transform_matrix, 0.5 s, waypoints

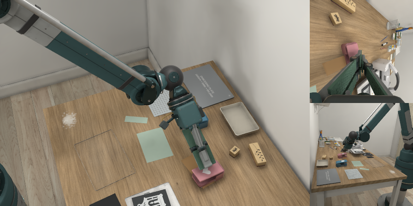R 790 -230 850, 13 -72 -68, -6 -69 72, 0. Camera 405 -849 1952, 22 63 -75, 93 -36 -3
matrix: 0.990 -0.062 0.125 0.790 0.048 -0.692 -0.720 -0.230 0.131 0.719 -0.682 0.850; gripper: 0.000

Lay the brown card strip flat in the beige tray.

matrix: 0.842 -0.533 0.085 0.783 -0.437 -0.765 -0.474 -0.210 0.317 0.362 -0.877 0.853
